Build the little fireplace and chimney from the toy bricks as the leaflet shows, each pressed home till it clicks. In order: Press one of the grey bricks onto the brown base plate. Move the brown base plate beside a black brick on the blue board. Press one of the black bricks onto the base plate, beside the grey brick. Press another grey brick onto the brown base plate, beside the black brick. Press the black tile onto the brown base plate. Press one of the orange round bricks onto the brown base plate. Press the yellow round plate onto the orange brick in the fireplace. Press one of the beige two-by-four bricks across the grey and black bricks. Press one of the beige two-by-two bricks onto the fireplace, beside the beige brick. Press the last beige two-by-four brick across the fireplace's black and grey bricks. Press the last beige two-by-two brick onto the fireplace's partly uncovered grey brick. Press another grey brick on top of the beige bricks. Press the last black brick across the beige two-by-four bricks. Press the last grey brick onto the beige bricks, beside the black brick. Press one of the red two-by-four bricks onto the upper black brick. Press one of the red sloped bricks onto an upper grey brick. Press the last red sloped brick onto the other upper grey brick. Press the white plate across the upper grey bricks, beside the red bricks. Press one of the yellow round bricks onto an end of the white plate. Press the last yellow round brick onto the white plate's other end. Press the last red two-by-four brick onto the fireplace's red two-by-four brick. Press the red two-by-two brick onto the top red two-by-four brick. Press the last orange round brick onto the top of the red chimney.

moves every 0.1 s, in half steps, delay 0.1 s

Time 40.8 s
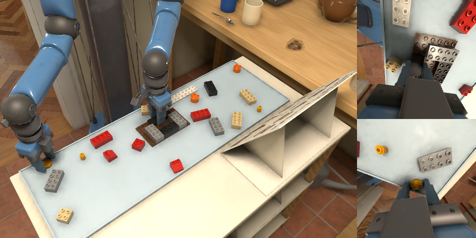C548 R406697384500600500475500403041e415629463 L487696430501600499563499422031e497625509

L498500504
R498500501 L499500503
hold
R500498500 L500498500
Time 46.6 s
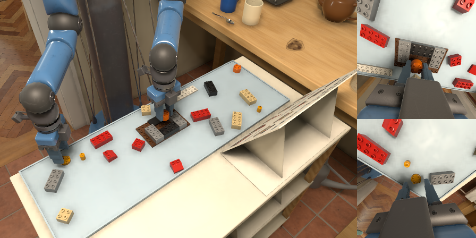C548 R418690387500600500496500400041e416630468 L492687425500600500422500437030e498623505

L499502498
hold
hold
hold
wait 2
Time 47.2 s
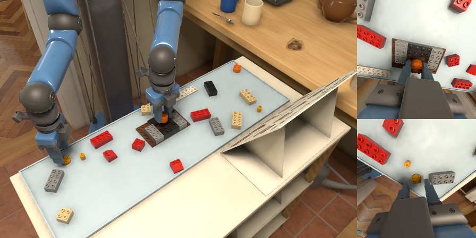C548 R418690388500600500496500400041e416630468 L492687424500600500422500437030e498623504

L500508500
L501516497500502500500
L501516497
L499512498
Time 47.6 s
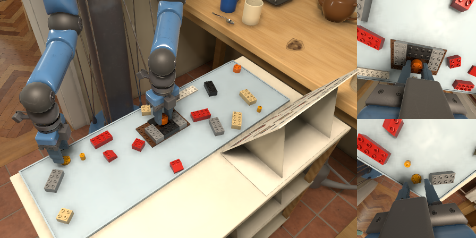C548 R418690388500600500496500400041e416630468 L492689424500600500422500438030e498622503

L500514500
L502514499
L502512499
L500508500
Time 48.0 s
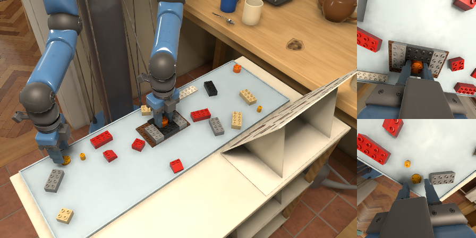C548 R418690388500600500496500400041e416630468 L492693423500600500422500438030e498622502

L500506500
L498506501
L498508501
L498512501
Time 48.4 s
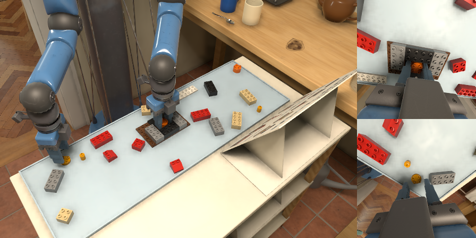C548 R418690388500600500496500400041e416630468 L492694423500600500422500438030e498622502

L501514502
L501516502
hold
L499514503
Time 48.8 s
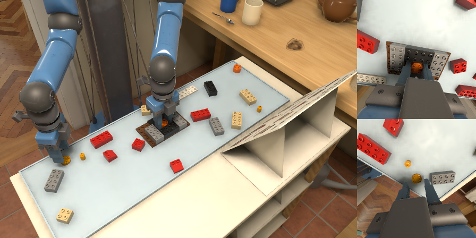C548 R418690388500600499496499400041e416629468 L492695423500600500422500438030e498622502

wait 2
R503502498500496500500
R505506497500494500500
R503514498
R502522499500498500500
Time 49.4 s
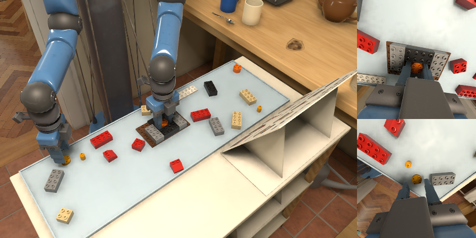C548 R418691388500600499498499400041e416630468 L492695423500600500422500438030e498622502

R502526499
R501528497 L499512503
R501520497 L499506503
R499508498500500500485 L499500503500500500510
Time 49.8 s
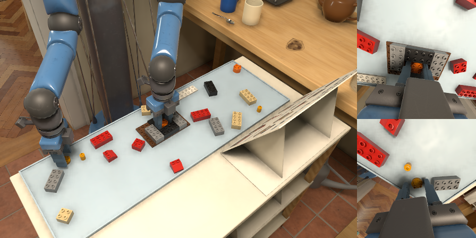C548 R419696388500600499499499400041e416630467 L492695423500600500422500438030e498622502

R500502500 L498500504500500500507
hold
hold
hold
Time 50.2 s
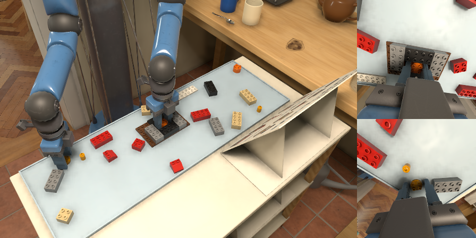C548 R419698387500600499499499400041e416630467 L492695423500600500422500438030e498622502

hold
R500498500 L502496499
R500488500500500500494 L502486499
R503474501 L500476500
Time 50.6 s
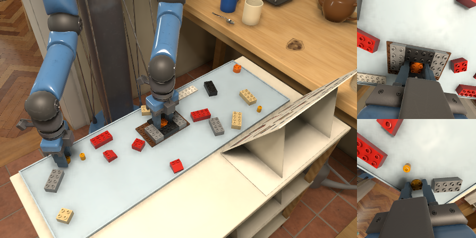C548 R419697387500600499499499400031e416630467 L492695424500600500422500438037e498622502

R515456509500506500500 L501466502
R532444518503512501500 L505460504
R556452529502520499500 L522470512
R578468539500526500500 L541488521503502501504
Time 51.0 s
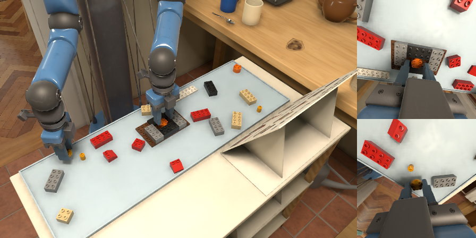C548 R422688389500600500495500400031e416630469 L492688424500600500422500438037e498623504

R595484547500532500500 L567498532503506501500
R605494553502536499500 L589500542500508500500
R609500555501538497500 L601500550500508500500
R609502555501540497500 L608500553500508500500
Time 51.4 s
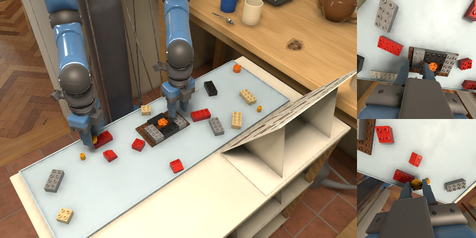C548 R442684399499600500471500404031e415630474 L507686430500600500419500441041e502625510

R609500555501538497500 L608500553499508498500
R610500557501538497500 L608500553501508497500
R610502557502538499500 L611500554502508499500
R605502553502538499500 L611500554502508499500
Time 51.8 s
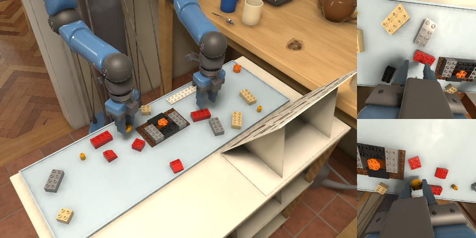C548 R467684411499600499444499417031e415630472 L531686442500600500416500446041e507627518

R595506547501534497500 L611502554502508499500
R579512541501528497500 L608502553499508498500
R554518528502518499500 L594508546499508498500
R533518515502512499500 L577514537502506499500
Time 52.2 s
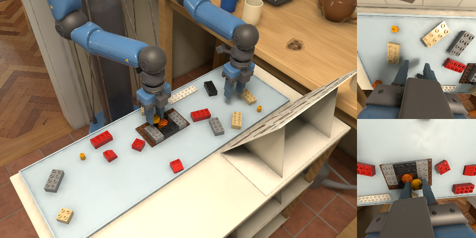C548 R488685421500600500425499434031e422629467 L556686453499600500413499451041e512627521

R516510507 L555516525
L533516515501502497500
L514510508
hold
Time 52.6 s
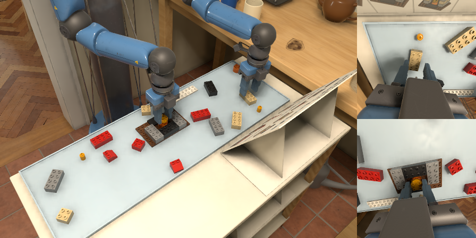C548 R492688423500600500422500438031e424629466 L568689459499600500411499454041e516626520

L500500500
hold
hold
hold
R498506501
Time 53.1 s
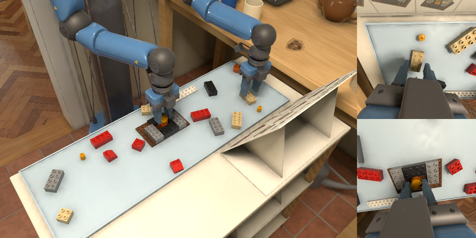C548 R492688423500600500422500438031e424629466 L569690460500600500411500454041e516626520

R499510503500498500500
R499508503
R500506500
R500506500
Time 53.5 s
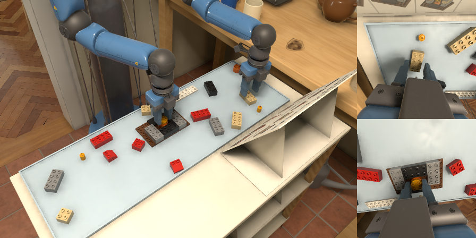C548 R492689424500600500422500437031e424629466 L569690460500600500411500454041e516626520

R500504500
R498508501
R498512501
R498516501
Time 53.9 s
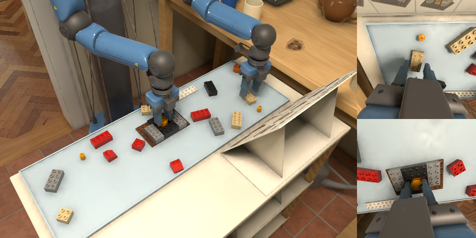C548 R492691423500600500422500437031e424629466 L569690460500600500411500454041e516626520

R498518501
R498514501 L501500497
hold
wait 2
L501512497
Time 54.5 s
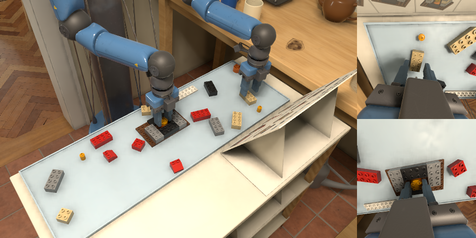C548 R492691424500600500422500437031e424629466 L569690460500600500411500454041e517626520

L502522496
L502526496
L502524499
R498506501 L502516499
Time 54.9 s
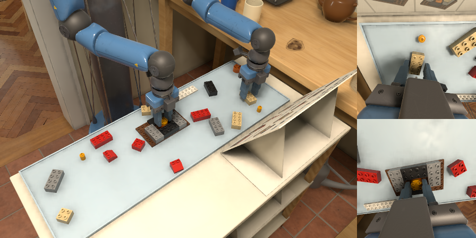C548 R492691424500600500422500437031e424629466 L569693459500600500411500454041e517626519

R499500503500500500510 L500508500500500500460
R499500503500500500506
L500500500
hold
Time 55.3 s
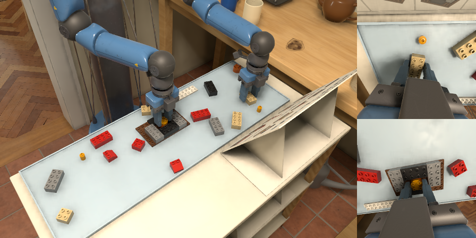C548 R492691424500600500422500437038e424629466 L569697459500600500411500454041e517626519

hold
hold
R500496500
R500488500 L500496500
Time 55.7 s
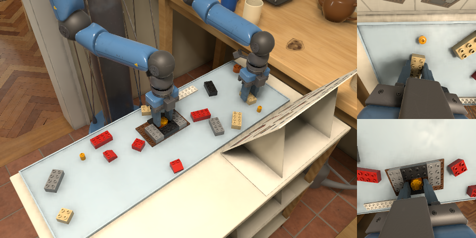C548 R492691424500600500422500437037e424629466 L569696459500600500411500454030e517626519

R499478498 L497490499500502500500
R494474494500498500500 L492480495500504500500
R489474486500496500500 L483472492500508500500
R476486468501494502500 L464464480500518500500
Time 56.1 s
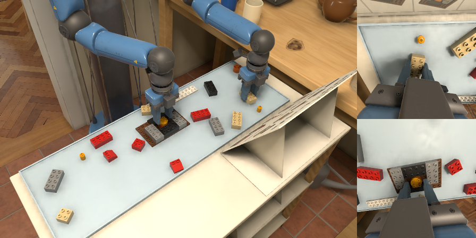C548 R492687423500600500423500437037e424629466 L569694459500600500410500456030e517626519

R461496449500490500505 L443458465500528500500
R446500428500484500500 L422462449501538502500
R435500413500480500500 L405468441501548502500
R431500406498480501500 L396476435500552500500
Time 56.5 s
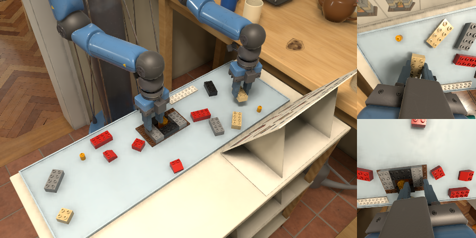C548 R483685412500600500428501430037e423629465 L556686452500600500403500475030e513627519

R429500403498480501500 L395486433500552500500
R430498402498478501500 L396492435499552503500
R429500403498478501500 L396498435499554503500
R429500403498480501500 L395500433499554503500
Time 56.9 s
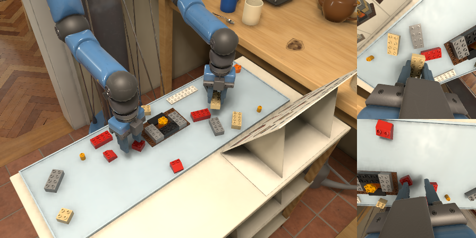C548 R467685391501600500440501420042e424628459 L533682438501600500401500516030e508626513

R430498402499480503500 L394500434498552501500
R429498400499480503500 L395500436500552500500
R428498401498478501500 L399502435500552500500
R429500403498478501500 L411508442498546501500
